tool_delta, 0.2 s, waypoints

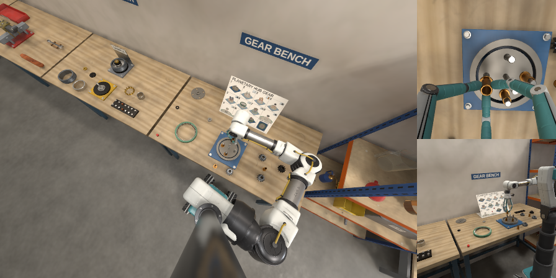R 167 1005 389, 0 100 0, -84 0 -54, 15, tips 0 -15 199, 13 7 199, -11 5 199. Base. Camera 1124, 0 93 36, 100 0 0

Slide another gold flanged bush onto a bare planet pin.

R499500506500500500486t501510497i485492494m512492495
